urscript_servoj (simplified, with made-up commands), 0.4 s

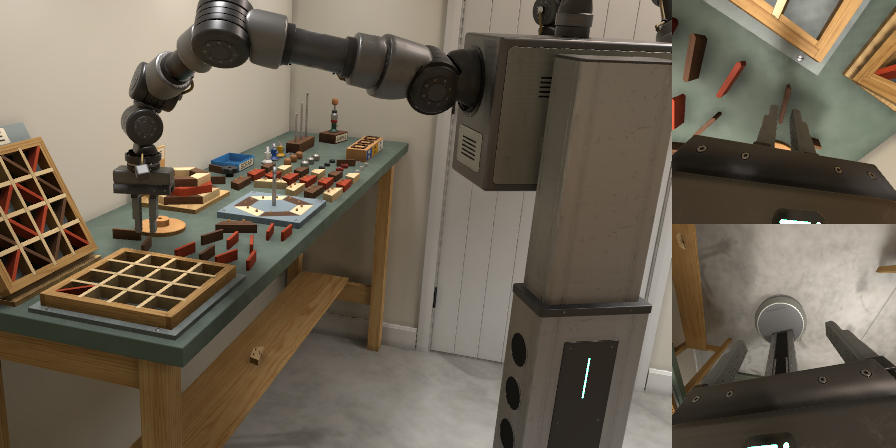R joints 134 21 -99 129 -67 36 -158, 367 -121 303, 0 0 -100, 0 -100 0, 110. L joints 17 105 -58 78 -53 22 66, 217 786 53, 0 0 -100, 17 99 0, 18. Torso joints 773. Base. Camera -1171 665 505, 93 -18 -30, -18 -98 5
right: servoj([2.3402, 0.3628, -1.7296, 2.2551, -1.1777, 0.6265, -2.7513])
right: rq_move(0)
left: servoj([0.2915, 1.8321, -1.0060, 1.3564, -0.9213, 0.3862, 1.1490])
left: rq_move(214)
set_torso([0.773])
set_base([0.000, 0.000, 0.0000])

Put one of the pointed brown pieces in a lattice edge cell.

left: servoj([0.2909, 1.8230, -1.0068, 1.3511, -0.9186, 0.3799, 1.1520])
set_base([0.000, 0.000, 0.0002])
